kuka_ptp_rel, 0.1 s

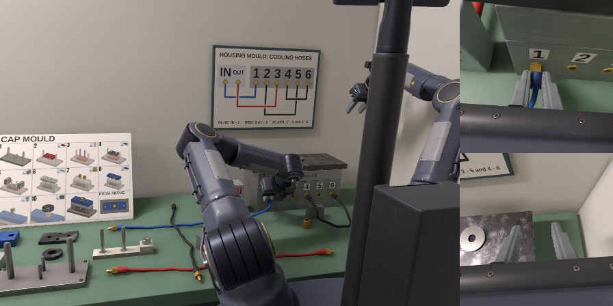R joints 31 23 37 55 149 -60 -5, 632 -401 368, 71 0 -71, -1 -100 0, 40. L joints -4 66 50 92 67 -70 95, 582 -67 64, 71 0 -71, -1 -100 0, 14. Torso joints 528. Base. Camera -525 389 526, 93 -26 -25, -26 -97 4

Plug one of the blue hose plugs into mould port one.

L: PTP_REL {A1 0.01, A2 -0.12, A3 0.08, A4 0.37, A5 0.09, A6 -0.05, A7 0.11}
L: GRIP(0.4)
